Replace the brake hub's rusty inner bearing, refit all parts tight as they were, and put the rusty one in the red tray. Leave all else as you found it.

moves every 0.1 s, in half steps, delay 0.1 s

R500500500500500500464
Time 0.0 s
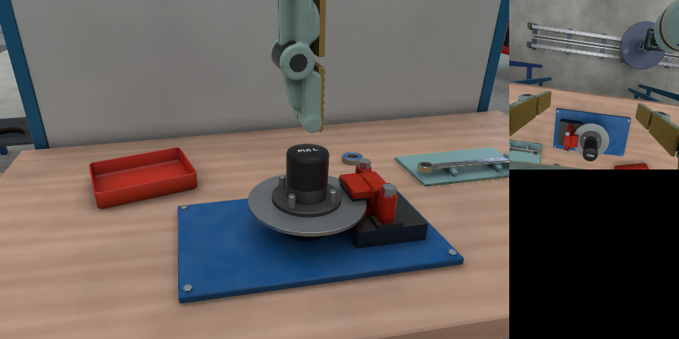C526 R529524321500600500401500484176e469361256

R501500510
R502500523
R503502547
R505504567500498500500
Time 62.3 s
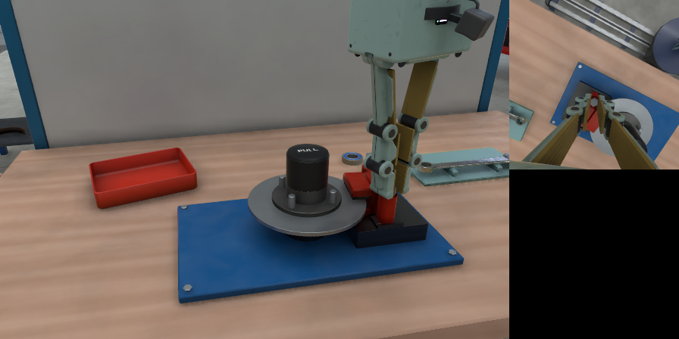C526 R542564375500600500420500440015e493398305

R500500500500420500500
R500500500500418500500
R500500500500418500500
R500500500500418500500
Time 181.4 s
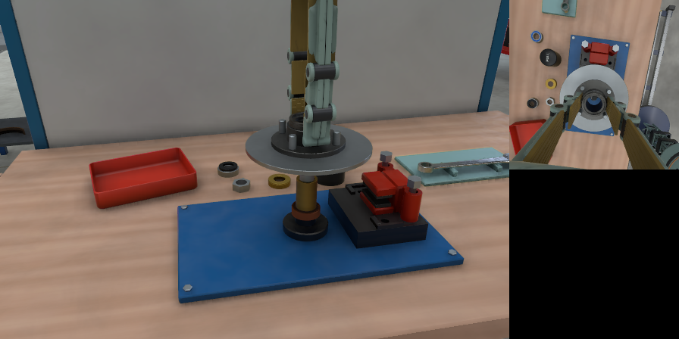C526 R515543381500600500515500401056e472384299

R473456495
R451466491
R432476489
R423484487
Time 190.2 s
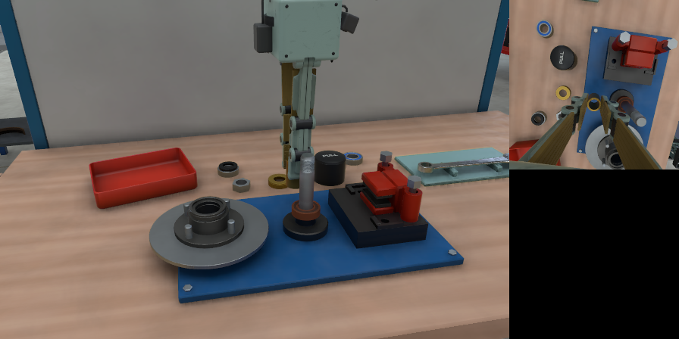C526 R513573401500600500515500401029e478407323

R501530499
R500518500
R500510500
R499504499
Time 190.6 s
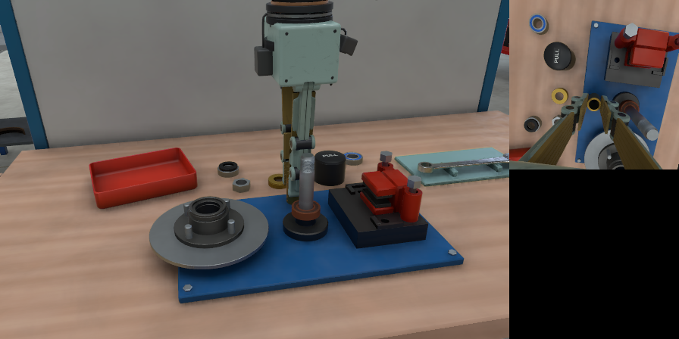C526 R513577401500600500515500401029e478409325

R499502499
hold
hold
R500502500500500500517
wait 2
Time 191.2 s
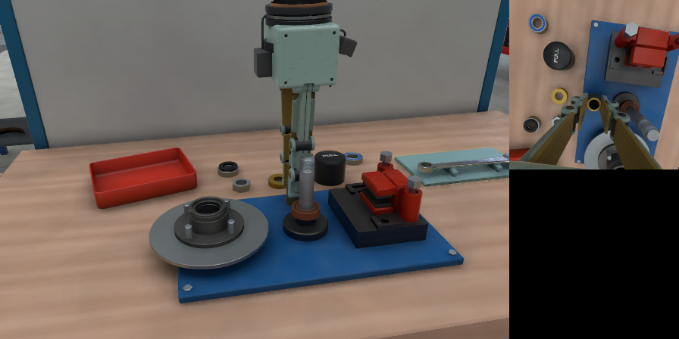C526 R513577401500600500515500401029e478409325

hold
hold
hold
R500498500
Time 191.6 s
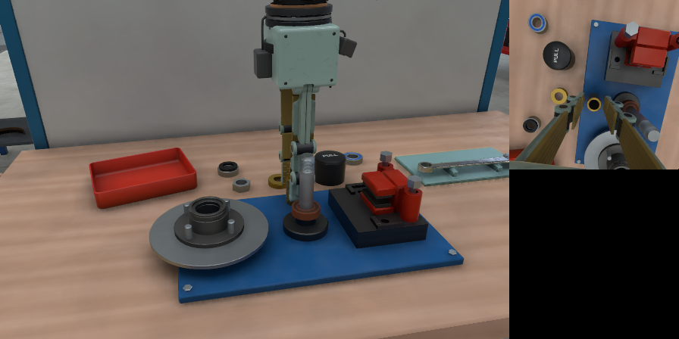C526 R513578401500600500515500401046e478409325

R500486500
R500472500
R500456500
R500444500499500501511
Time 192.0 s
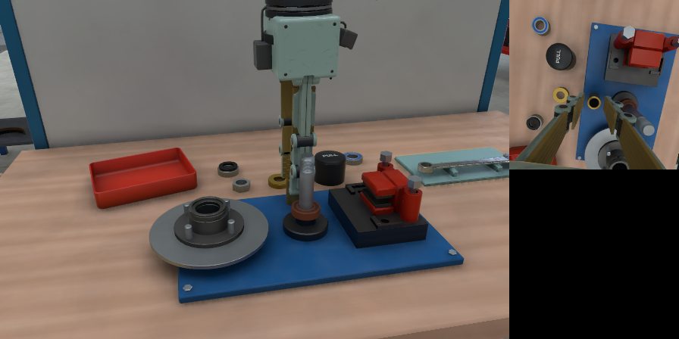C526 R513572401500600501515500401046e477406322

R501430499
R502418496
R500404489
R501406477
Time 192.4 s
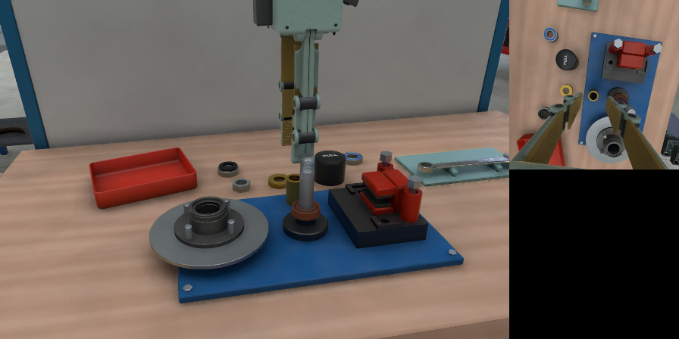C526 R513555400500600500515500401057e474397315

R505438444
R509478415
R510508417
R506526439
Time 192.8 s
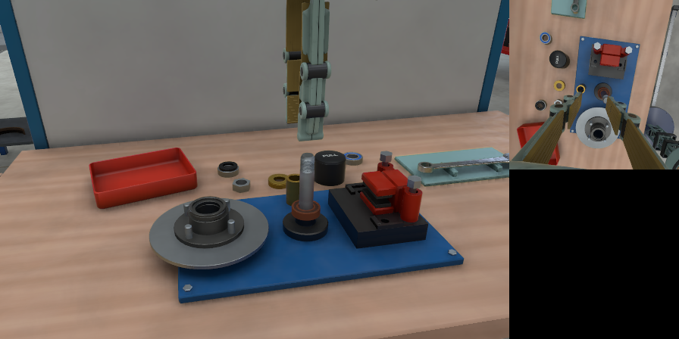C526 R514547385500600501515501401057e474387303

R503550468
R500566489
R500574500
R500574503
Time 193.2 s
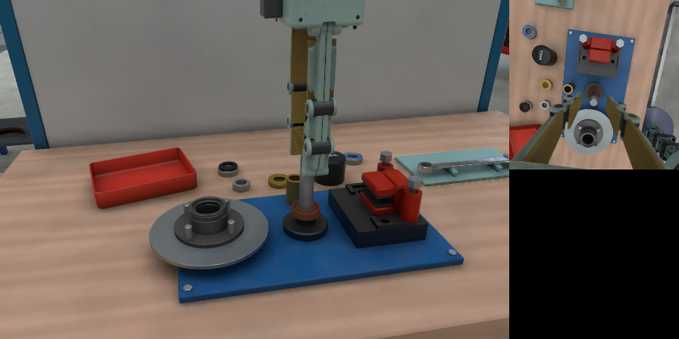C526 R515560381500600500515500401057e477391307

R499570501
R500566500
R500550497
R500530500
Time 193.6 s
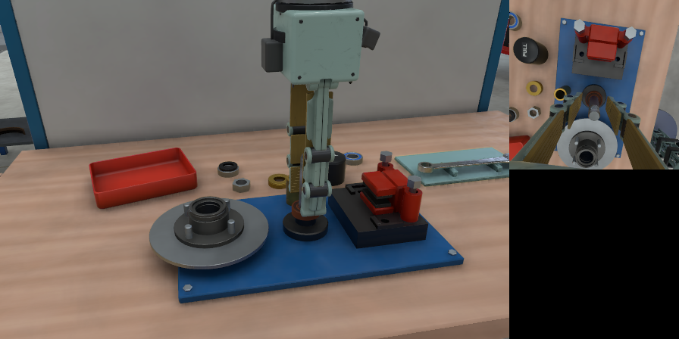C526 R515574381499600499515499401057e480399314

R499512499
R500504500
hold
hold
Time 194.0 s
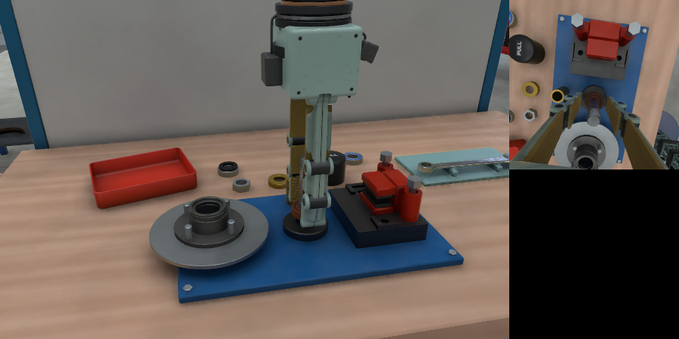C526 R515575381500600500515500401057e481399315

R500500500500500500460
R500500500500500500460
R500500500500500500460
R500500500500500500460
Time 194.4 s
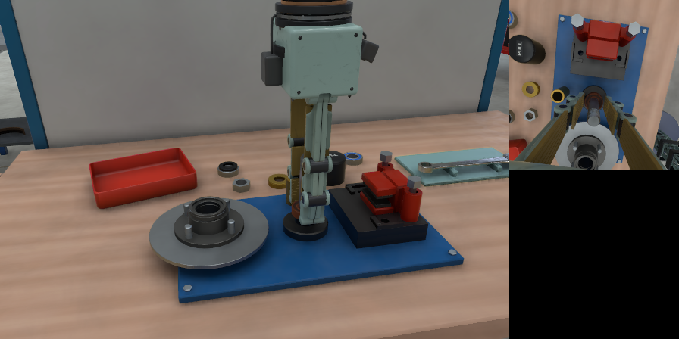C526 R515575381500600500515500401041e481399315

R500500500500500500490
R500500500500500500490
R500500500500500500490
hold
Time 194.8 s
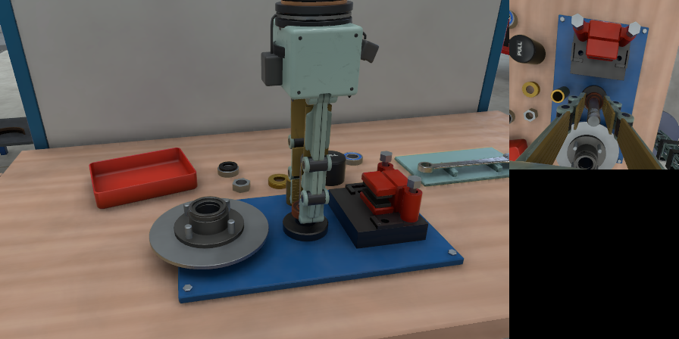C526 R515575381500600500515500401040e481399314

R500496500
R500484500
R500466500
R500438500
R500416500
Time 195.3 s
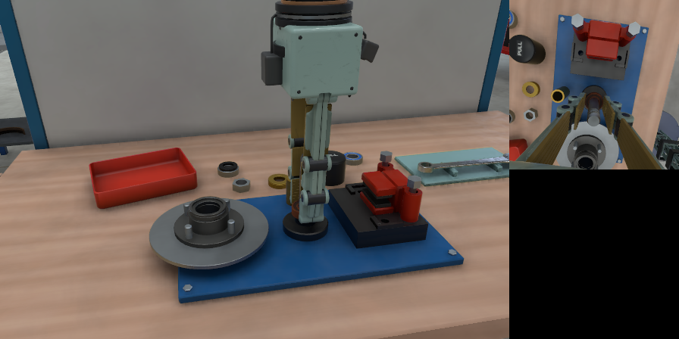C526 R515573381500600499515499401040e480397313

R500408500
R500420500
R499428501
R491432505
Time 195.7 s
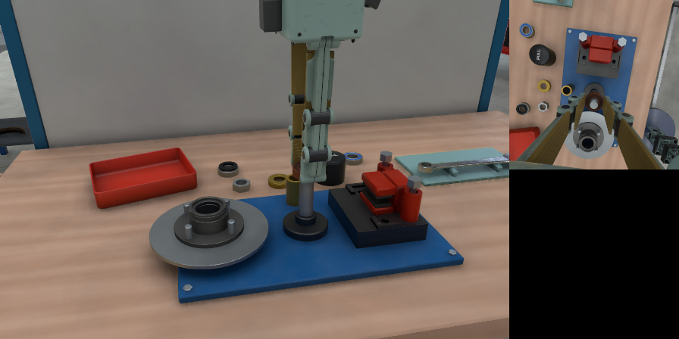C526 R515556381500600500515500401040e475388304

R464454526
R435482547
R414502561
R409504563
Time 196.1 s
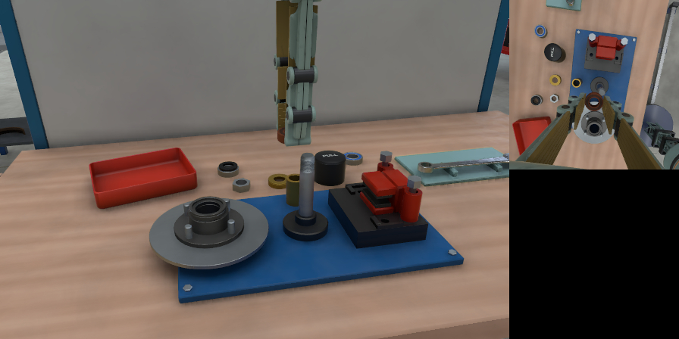C526 R505547388500600500515500401040e467387307

R406504563
R406502563
R406502563
R407500565
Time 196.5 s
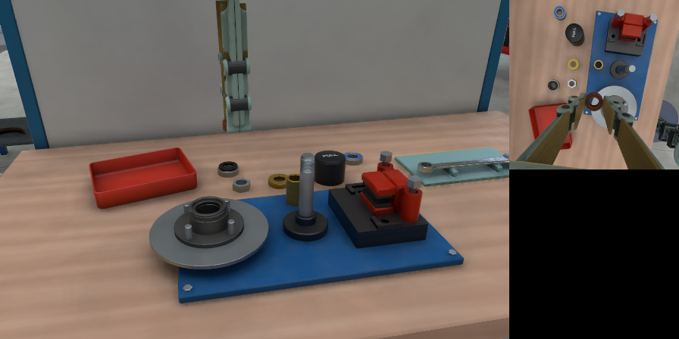C526 R485548401501600499515499401040e456391315

R407500565
R406502566
R407508565
R410518562
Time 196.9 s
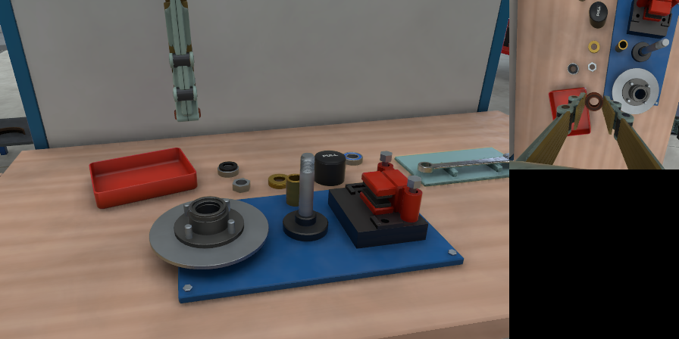C526 R465548415501600499515499401040e445396323

R422546554
R436570546
R458588531
R477590516
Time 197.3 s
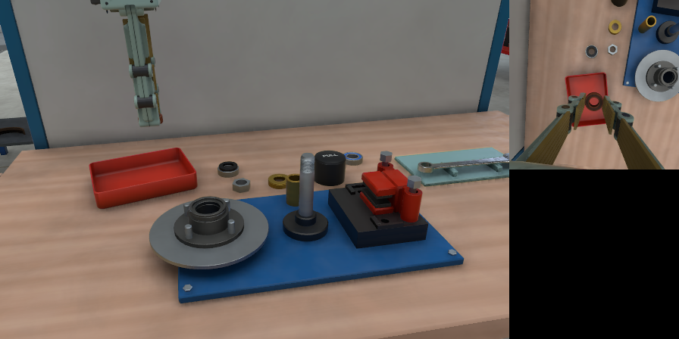C526 R449559426501600498515498401040e438407334

R490572507
R499546501
R501520499503500500500
hold
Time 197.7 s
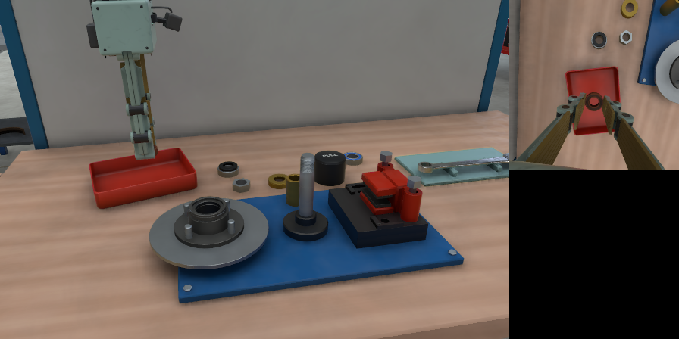C526 R447572428500600500515500401040e438412338

hold
hold
R500514500
R500528500
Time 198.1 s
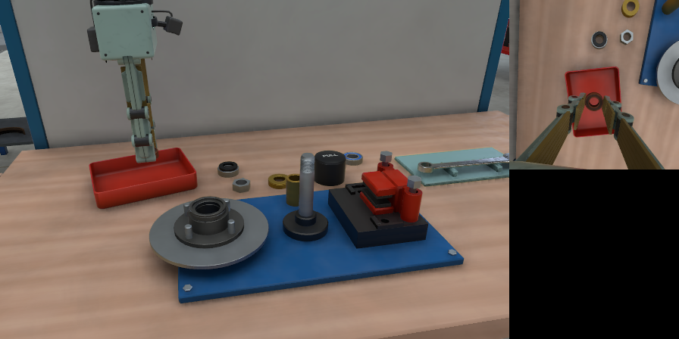C526 R447572428500600500515500401040e438412338

R500546500
R500552500
R500542500
R500522500
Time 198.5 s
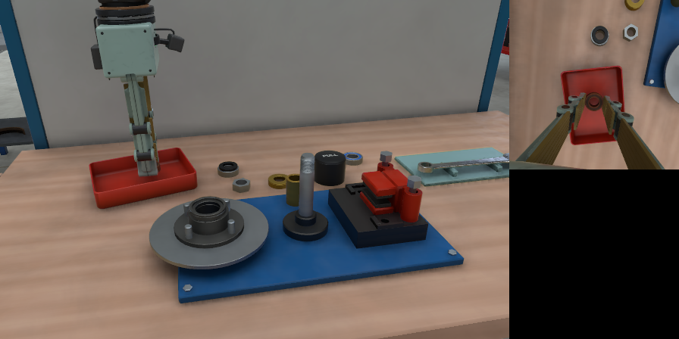C526 R447582428500600500515500401040e439418342

R501506499
R500508500
hold
hold
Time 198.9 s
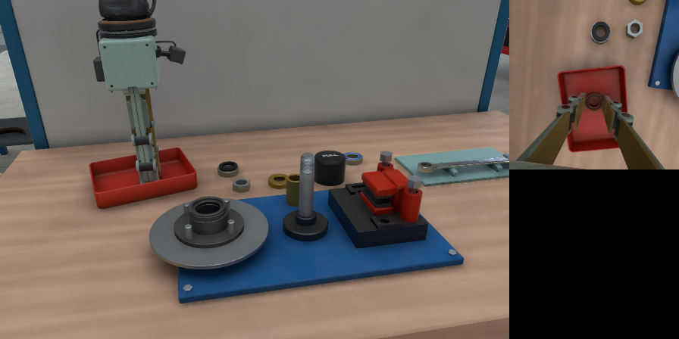C526 R447584428500600500515500401040e439418343

hold
hold
R500502500500500500518
hold
hold
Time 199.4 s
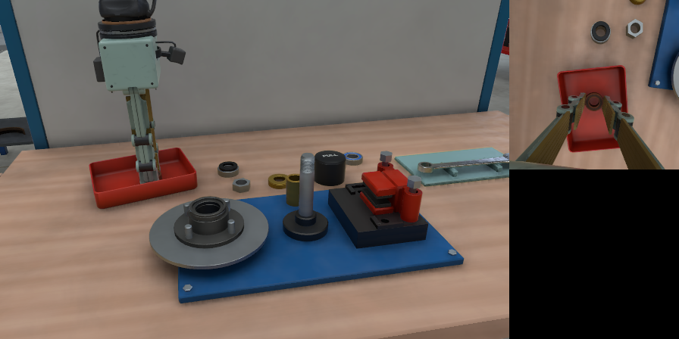C526 R447584428500600500516500401050e439418343

hold
hold
hold
R500492500
R500478500
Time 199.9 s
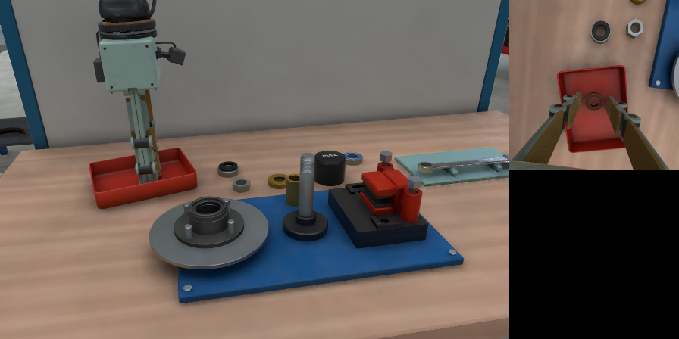C526 R447584428500600500516500401058e439418342

R500458500
R500440500
R520440504
R552456509
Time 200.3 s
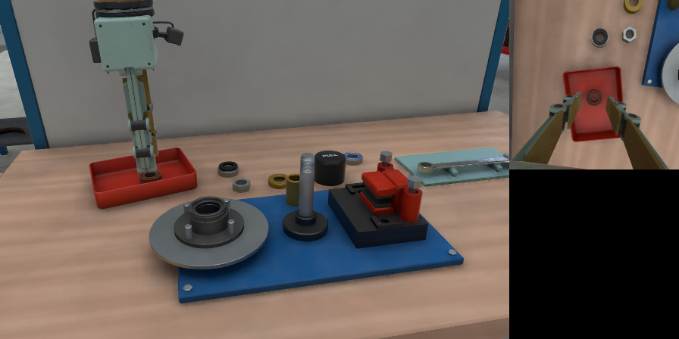C526 R448573428501600501516501401058e439412338

R583478516
R603492516
R610500518
R610502518
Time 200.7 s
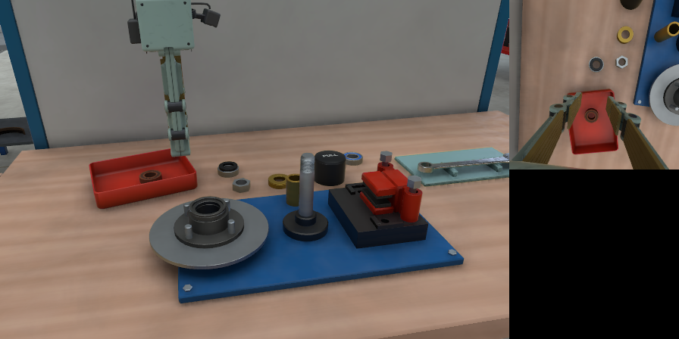C526 R468570431500600500516500401058e451415338

R607500518
R608500519
R608502516
R610502518
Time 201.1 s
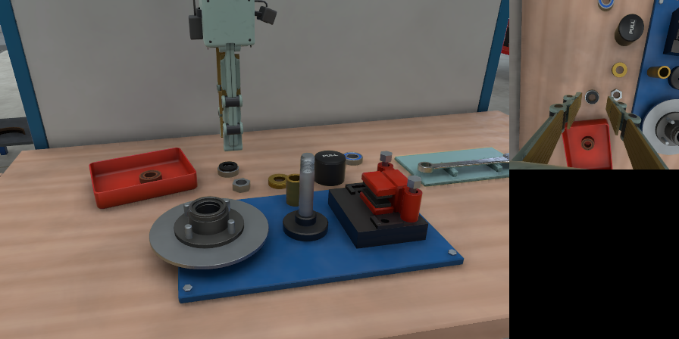C526 R491570435499600499516499401058e464422340

R607502518
R607502518
R608502519
R608500519
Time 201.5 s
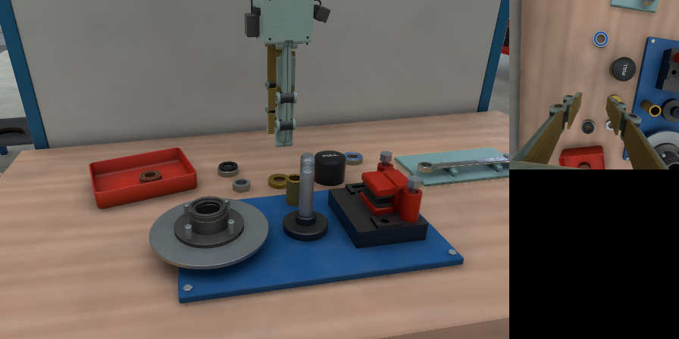C526 R515570439499600499516499401058e478432342

R607502518
R607504518
R601514518
R589530516
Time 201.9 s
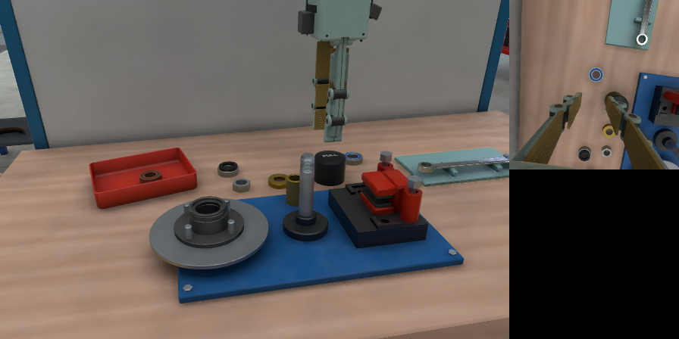C526 R537571443499600499516499401058e491445344

R563542512
R534542507
R510528505
hold
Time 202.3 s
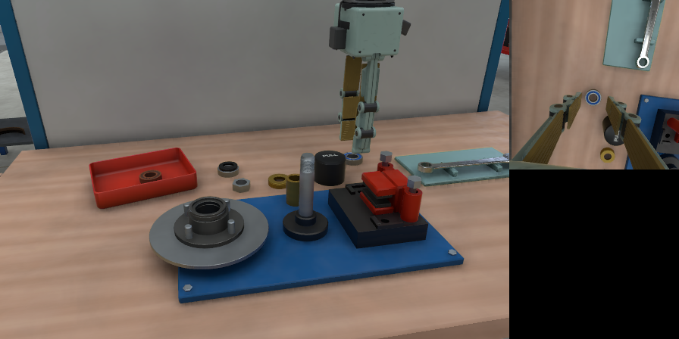C526 R547578445499600499516500401058e496456346

R497504500
R497500500
hold
hold
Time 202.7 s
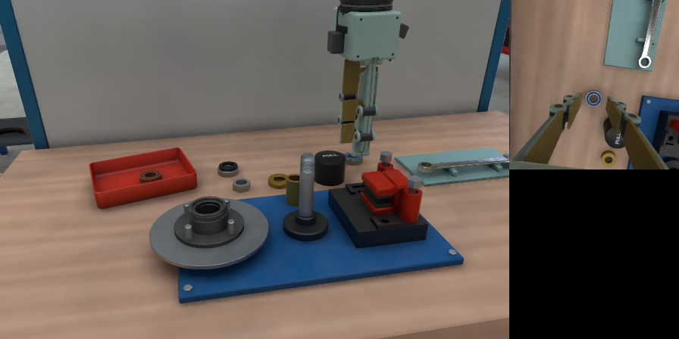C526 R546579445500600500515500401058e496455346

R500512500
R500524503
R500532503
R500528500
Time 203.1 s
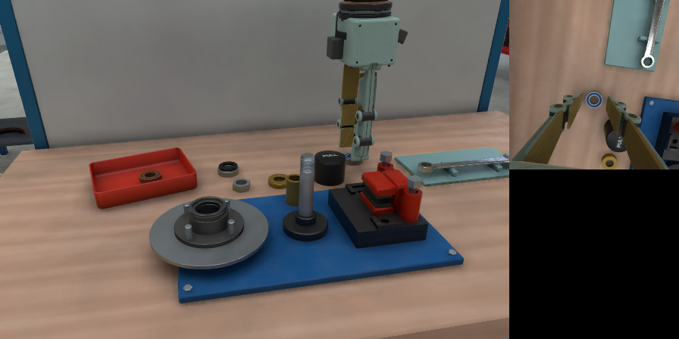C526 R546583445500600500515500401058e496457346

R500518500
hold
hold
R500498500500500500460
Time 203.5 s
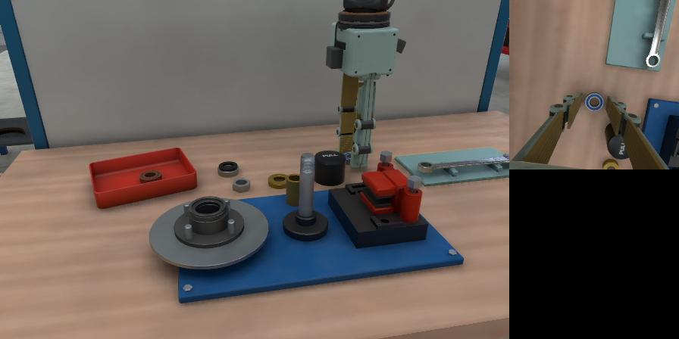C526 R546585445500600500515500401058e496458347

R500500500500500500460
R500500500500500500460
R500500500500500500460
R500500500500500500490
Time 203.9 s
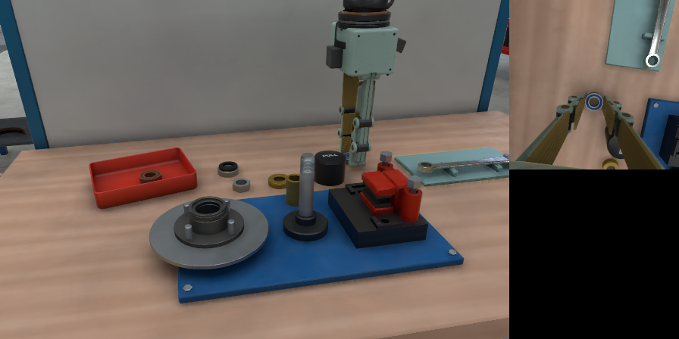C526 R546585445500600500515500401040e496458347

R500500500500500500490
R500498500500500500490
R500492500
R500482500
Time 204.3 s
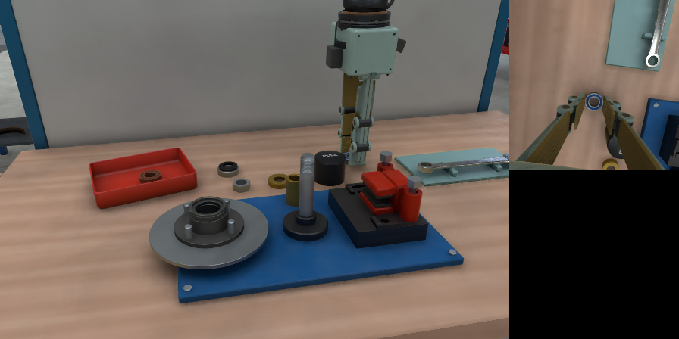C526 R546585445500600500515500401039e496458347

R500468500
R500456497
R497432494
R495412488
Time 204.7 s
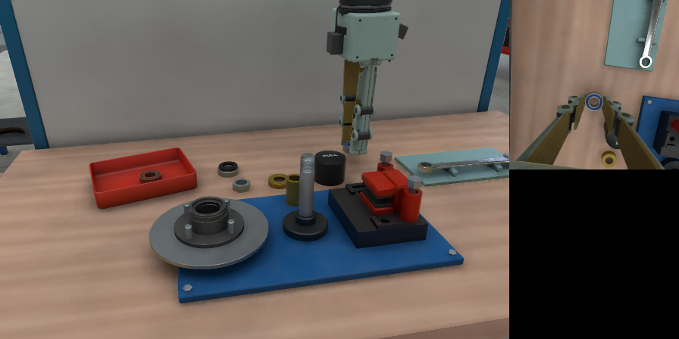C526 R546575444500600500515500401039e495452345

R488400478
R484404465
R475412450
R468424437
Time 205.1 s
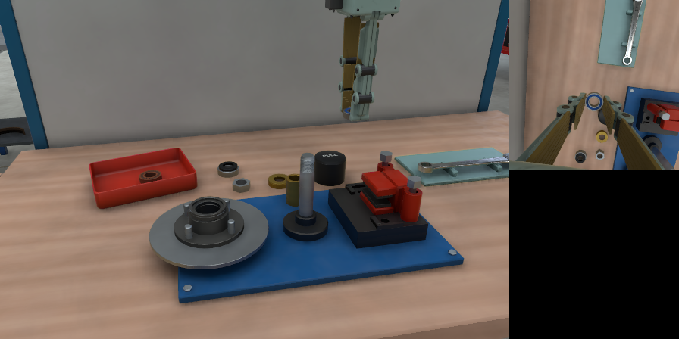C526 R543555437501600501515501401039e491433337

R460442422
R456462412
R454480406
R454490404
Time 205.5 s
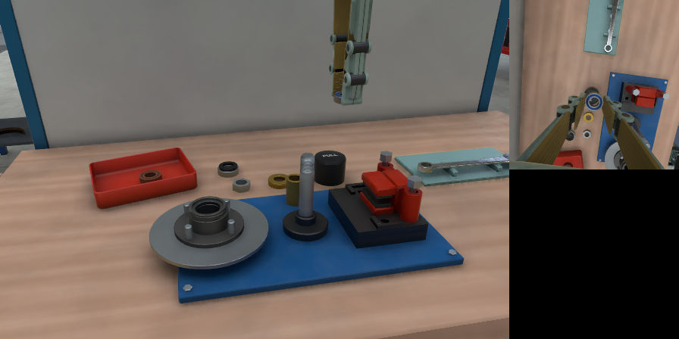C526 R534546420501600502516502401039e484410323

R454498404
R451500404
R452500405
R452500405
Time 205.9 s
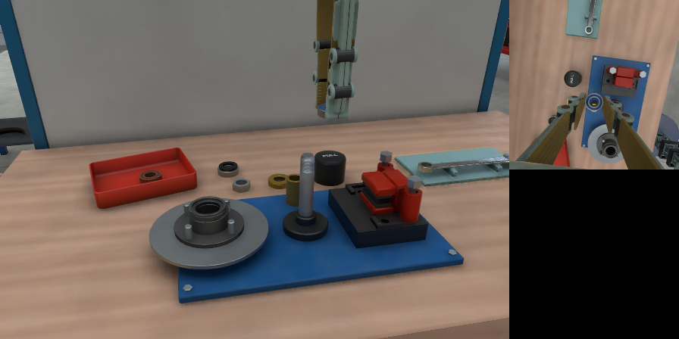C526 R524546399501600502516502401039e478395310

R456504409
R462510421
R474518445
R484522471
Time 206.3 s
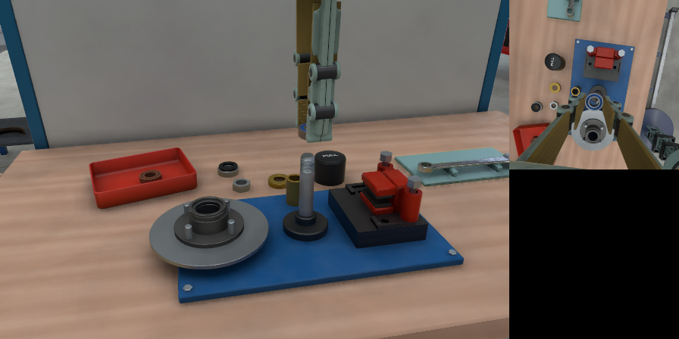C526 R516547382501600502516502401039e474386302

R492516488
hold
hold
hold
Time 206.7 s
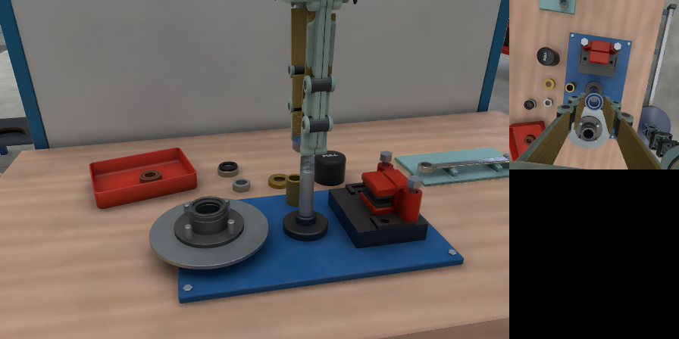C526 R515549381500600500516500401039e474387302

R500508500
R500516500
R500522500
R500526500
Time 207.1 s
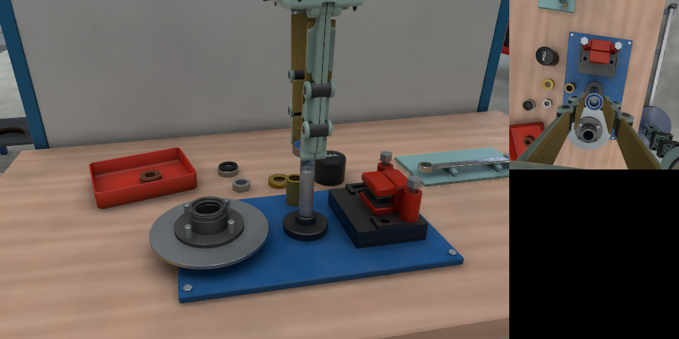C526 R515552381500600500516500401039e475388304

R500540500
R500554500
R500564500
R500564500
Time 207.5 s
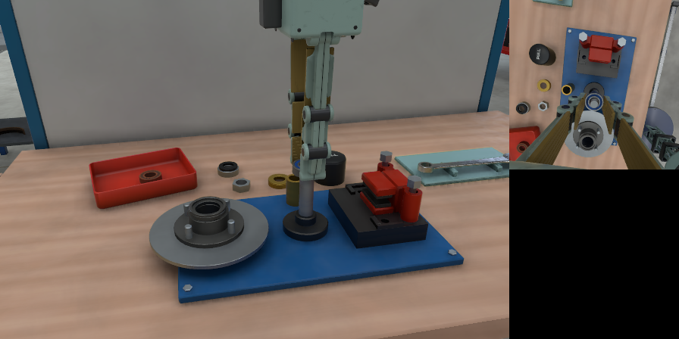C526 R515562381500600499516499401039e477392308

R500566500
R500562500
R500552500
R500538500
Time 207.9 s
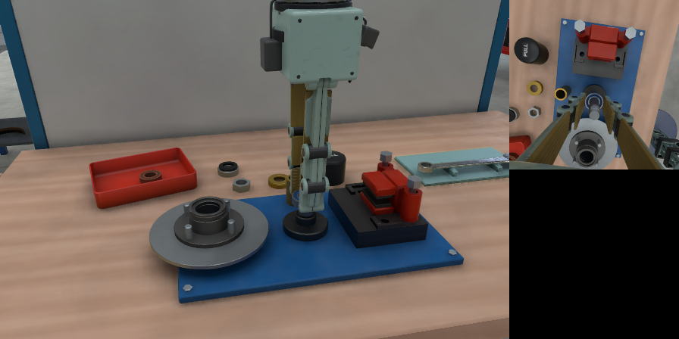C526 R515573381500600499516499401039e480399314

R500526500
R500520500
R500516500
hold
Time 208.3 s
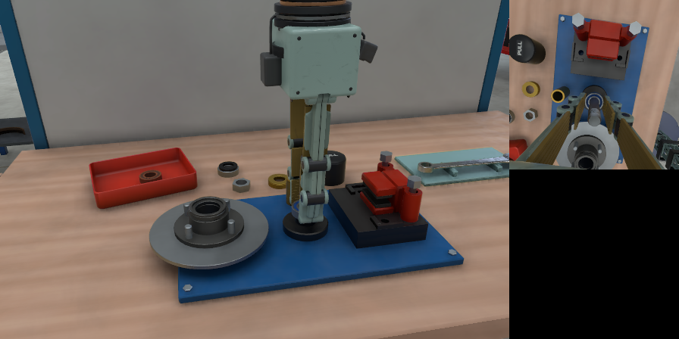C526 R515575381500600500516500401039e481400315

hold
R500510500
R500504500501500499518
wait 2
R500502500
hold
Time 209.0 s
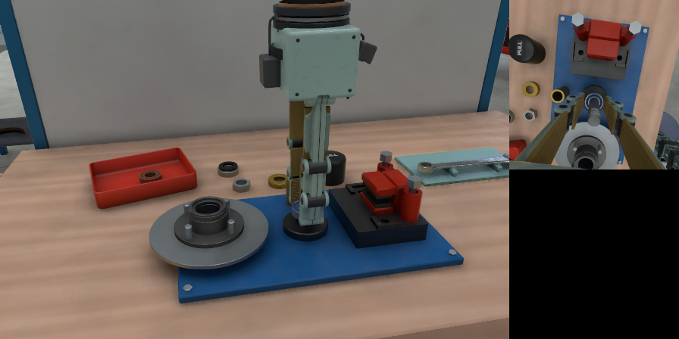C526 R515576381500600500516500401058e480400315

hold
R501498501
R500480500
R500458500
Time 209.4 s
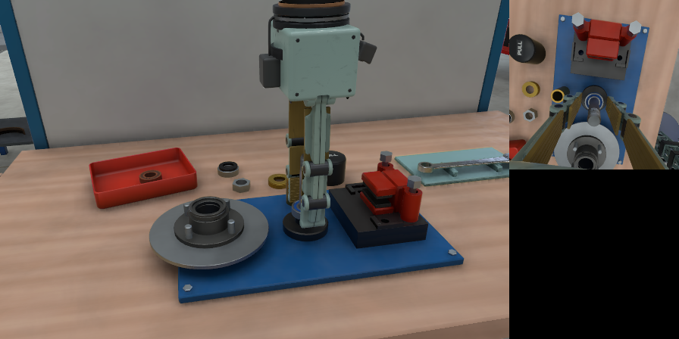C526 R515575381501600500516500401058e480399314

R500430500
R501412501
R500402500499500501500
R500406503499500501488
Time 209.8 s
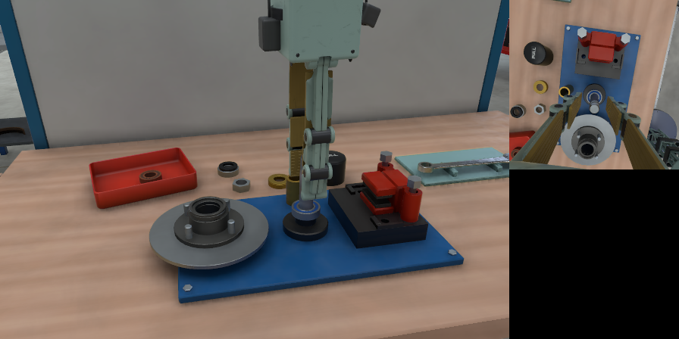C526 R515559381501600501516501401058e476389305

R498424527
R494446552
R493482575
R493514580
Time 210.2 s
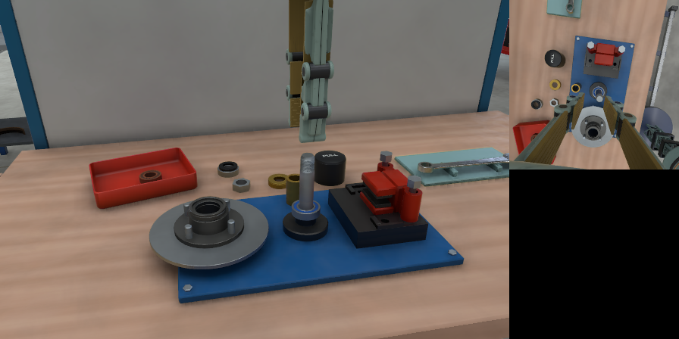C526 R514544388501600500516500401046e473388306

R495554565
R496582539
R499588517
R500580508
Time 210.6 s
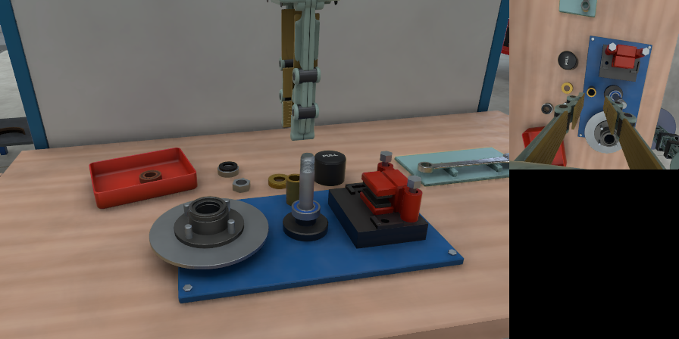C526 R513556400500600499516499401046e475400317

R500560503
R500538500
R501518499
R500506500
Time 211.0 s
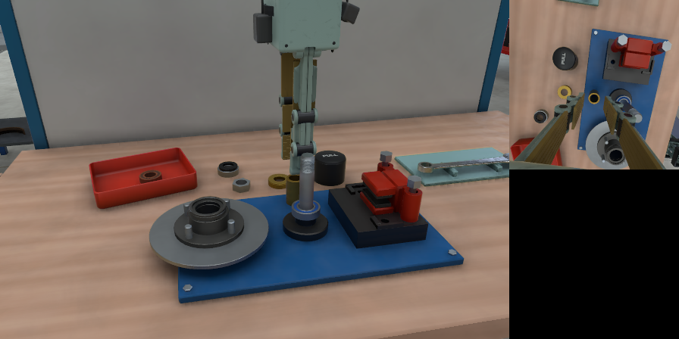C526 R513567401500600500516500401046e477404321

hold
hold
R500512500
R500524500
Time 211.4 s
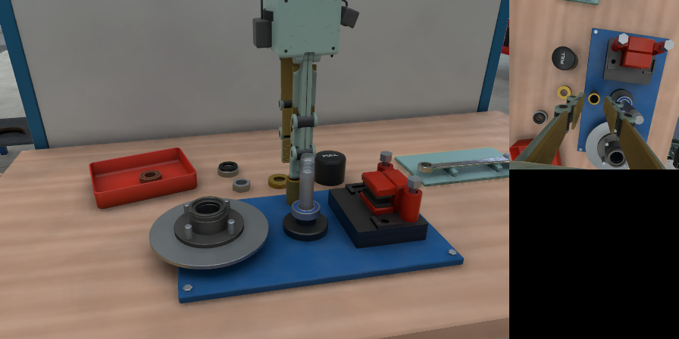C526 R513568401500600500516500401046e477404321

R500536500
R500538500
R500534500
R500524500
